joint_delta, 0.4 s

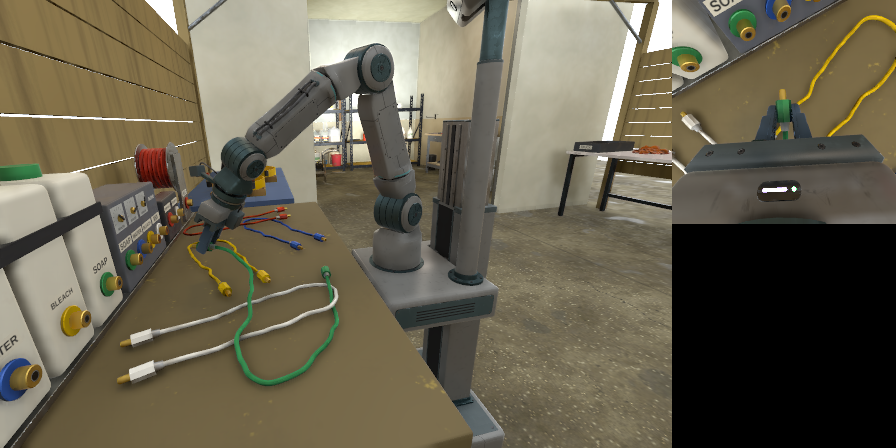R joints -31 13 -12 113 -32 33 67, 570 108 94, 49 -18 -85, -38 -92 -3, 21. Torso joints 410. Base. Camera 410 800 350, -19 -93 -32, -98 21 -3

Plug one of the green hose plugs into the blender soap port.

R653537597456634414180479 B500500500
